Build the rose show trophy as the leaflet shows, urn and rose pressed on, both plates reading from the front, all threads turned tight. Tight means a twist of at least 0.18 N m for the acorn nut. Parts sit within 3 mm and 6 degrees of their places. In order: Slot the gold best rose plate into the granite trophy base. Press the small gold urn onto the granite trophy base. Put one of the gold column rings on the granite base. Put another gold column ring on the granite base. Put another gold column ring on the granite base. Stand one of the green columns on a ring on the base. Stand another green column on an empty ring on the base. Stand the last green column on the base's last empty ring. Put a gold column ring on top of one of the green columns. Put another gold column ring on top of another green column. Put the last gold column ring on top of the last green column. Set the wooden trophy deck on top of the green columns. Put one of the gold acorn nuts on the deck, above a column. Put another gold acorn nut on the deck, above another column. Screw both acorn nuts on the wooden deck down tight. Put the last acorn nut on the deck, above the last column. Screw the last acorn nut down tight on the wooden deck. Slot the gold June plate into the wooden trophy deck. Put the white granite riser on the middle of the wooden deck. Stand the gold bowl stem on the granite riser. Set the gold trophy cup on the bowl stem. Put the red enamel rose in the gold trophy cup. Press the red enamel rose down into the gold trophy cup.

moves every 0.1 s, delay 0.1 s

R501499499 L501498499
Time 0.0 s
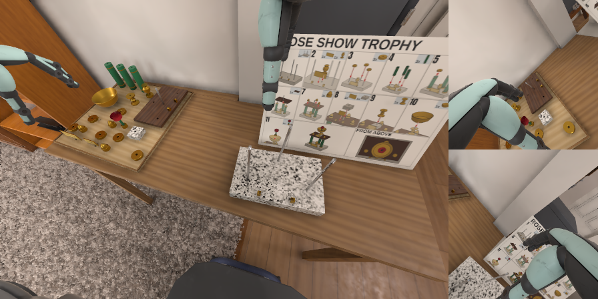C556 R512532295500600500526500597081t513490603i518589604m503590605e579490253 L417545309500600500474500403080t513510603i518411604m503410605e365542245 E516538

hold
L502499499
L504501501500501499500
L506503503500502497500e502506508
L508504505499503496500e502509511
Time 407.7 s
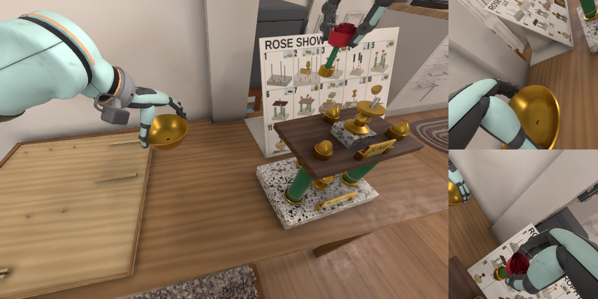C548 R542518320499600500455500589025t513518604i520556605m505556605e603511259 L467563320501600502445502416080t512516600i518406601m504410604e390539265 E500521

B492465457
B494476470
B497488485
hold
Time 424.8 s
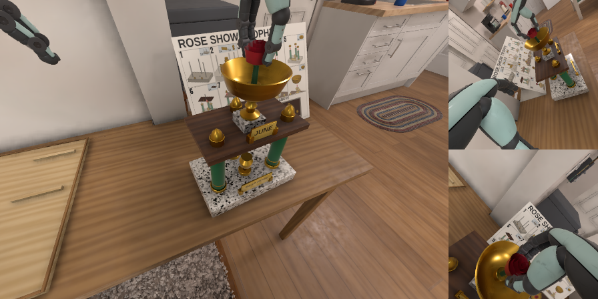C548 R511521312499600498456502590026t512516604i520555605m506554606e587505268 L447519280503600500445502416080t512525595i518397596m504397597e377517237 E500521

Rt500499500i501501500m500501500
Rt500499500i500501500m500502500
R500498498t500499500i500502500m500502500
R500497498t500498500i500502500m500502500
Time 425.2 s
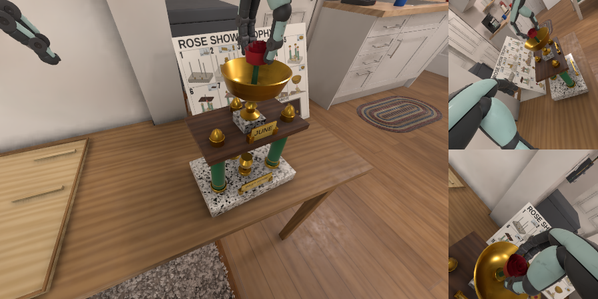C548 R511520312499600498456501590031t513514604i521557606m506557606e587504268 L447519281503600500445502416080t512525595i518397596m504397597e377517237 E500521

R501486499t500492500i500511500m500512499
R504475497t500493500m500514499
R516477486t500496500m500510499
R530484476t500501500i499502500m500502500
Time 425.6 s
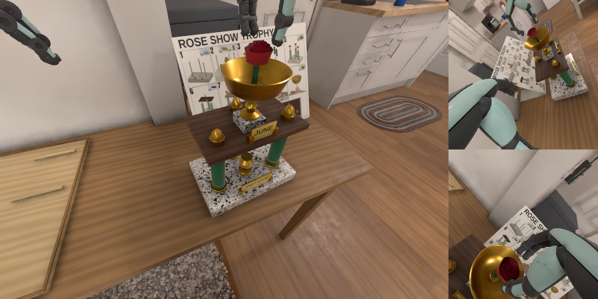C548 R512514311499600497455502590048t513508605i521567606m506569605e585502267 L447519281503600500445502416080t512525595i518397596m504397597e377517237 E500521

R540490470t500503500
R543496468
R543498467
R542497467
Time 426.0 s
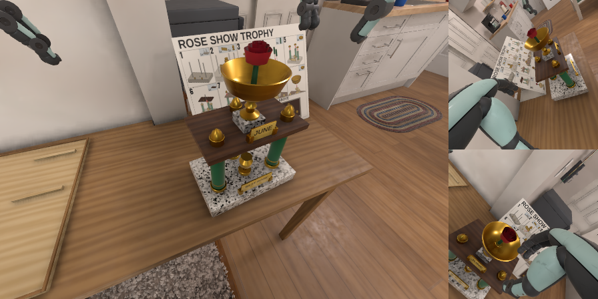C548 R529511299498600498455501590046t513510605i520568606m506568605e599502257 L447519281503600500445502416080t512525595i518397596m504397597e377517237 E500521

R542498467499500499500
R541498468
R535498473
R526498479
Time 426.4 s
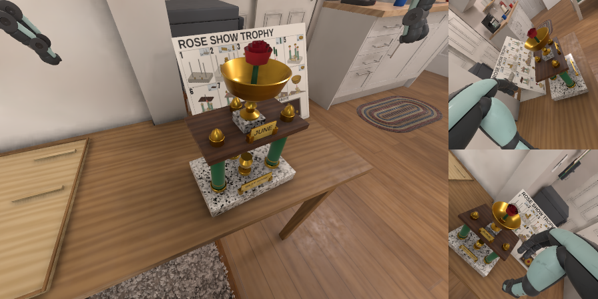C548 R547511285498600499456500590045t513510605i520568606m506568606e614507243 L447519281503600500445502416080t512525595i518397596m504397597e377517238 E500521

R514499488
hold
hold
hold
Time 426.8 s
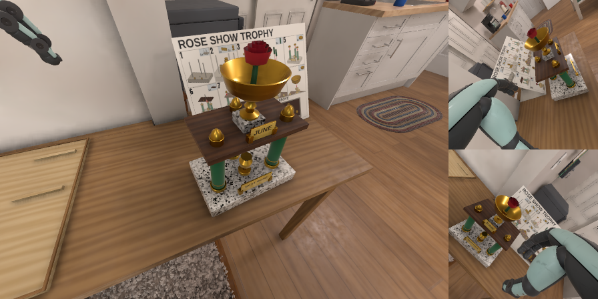C548 R552511281499600498456501590045t513510605i520568606m506568606e619509237 L447519281503600500445502416080t512525595i518397596m504397597e377517238 E500521

hold
hold
R500498499
hold
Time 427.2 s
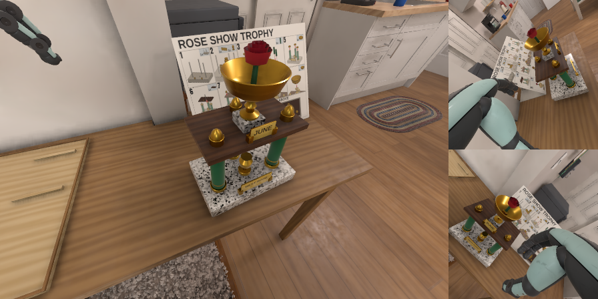C548 R552511281499600498456502590045t513510605i520568606m506568606e619509237 L447519281503600500445502416080t512525595i518397596m504397597e377517238 E500521

R500498498
R500498498
hold
hold
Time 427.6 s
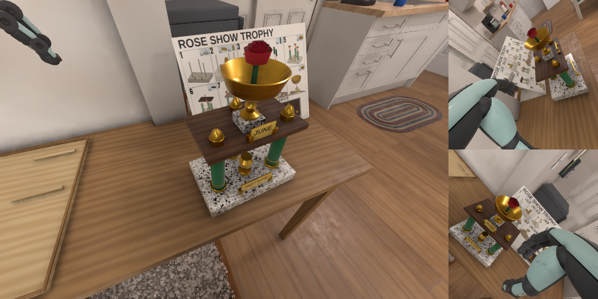C548 R552510281499600498456502590045t513510605i520568606m506568606e619509237 L447519281503600500445502416080t512525595i518397596m504397597e377517238 E500521

done
